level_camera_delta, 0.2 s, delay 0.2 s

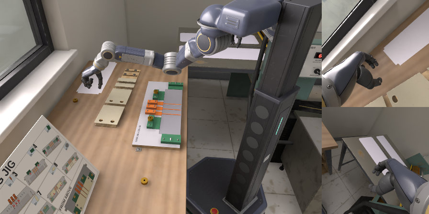R 454 583 1426, 0 100 0, -33 1 94, 37, tips 15 21 125, 24 73 126, 6 72 125, -10 41 66, -21 39 59. L -333 664 1068, 1 100 0, 97 -1 -23, 39, tips 15 -20 124, 24 -74 126, 6 -73 126, -10 -40 66, -21 -39 59. Base. Camera 1578, 0 60 80, 100 -1 0

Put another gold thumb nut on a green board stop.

R500500500500500500501t500500500i500499500m500500500r500500500l500500500 L411511491499485501499t501499500m500500500r500500499l500500499 B500500500
